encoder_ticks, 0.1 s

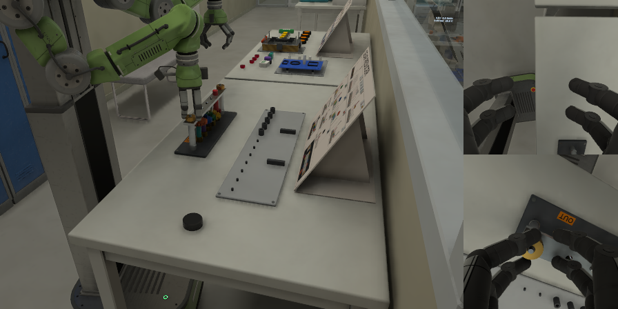R joints -30 -43 53 102 122 147 44, 284 -68 117, -2 1 -100, -29 96 1, 12, tips 21 -6 140, 18 22 146, -18 21 146, -18 -20 146. L joints 58 -31 83 57 124 142 -124, 271 511 171, 0 0 -100, 98 -19 0, 59, tips 18 38 138, 18 -37 138, -18 -38 138, -18 38 138. Torso joints 834. Base. Camera 528 -1045 544, -12 86 -49, 99 12 -3
1708,1561,2649,3203,3434,3722,2547,12,21,-6,140,18,22,146,-18,21,146,-18,-20,146,2703,1695,2997,2701,3464,3664,636,59,18,38,138,18,-37,138,-18,-38,138,-18,38,138,834,0,0,2048

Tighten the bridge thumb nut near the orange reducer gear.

1729,1576,2657,3181,3431,3709,2514,51,16,-47,147,18,22,146,-18,21,146,-18,-21,146,2695,1698,2996,2700,3460,3665,643,59,18,38,138,18,-38,138,-18,-38,138,-18,38,138,834,0,0,2048
